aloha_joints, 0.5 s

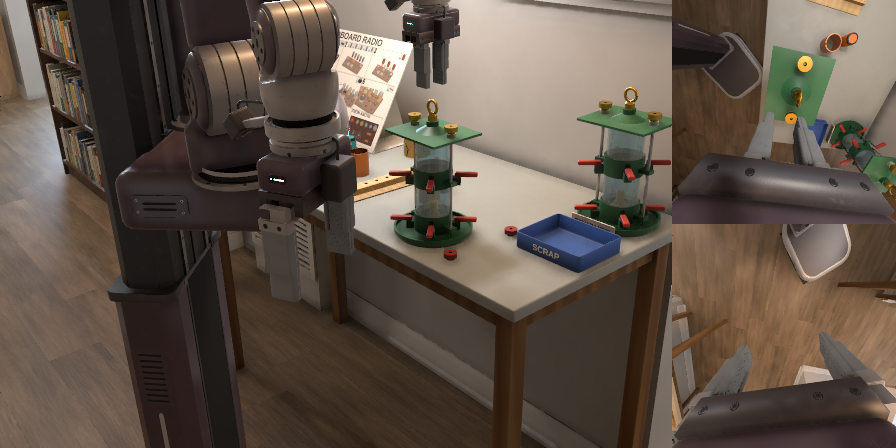R joints 58 -14 34 122 0 37 -38, 189 -394 331, 0 0 -100, 34 94 0, 94. L joints 36 -7 27 124 0 35 -82, 264 339 327, 0 1 -100, 72 69 0, 29. Torso joints 815. Base. Camera 345 -1055 686, -18 89 -42, 98 17 -6
[0.630, -0.122, 0.479, 2.173, -0.007, 0.607, -1.430, 0.31, 1.012, -0.240, 0.601, 2.128, 0.008, 0.653, -0.667, 1.00, 0.815, 0.000, 0.000, 0.000]

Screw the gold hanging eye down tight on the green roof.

[0.304, -0.225, 0.481, 2.287, 0.003, 0.596, -1.114, 0.64, 1.011, -0.237, 0.605, 2.129, 0.009, 0.646, -0.667, 1.00, 0.816, 0.000, 0.000, 0.000]
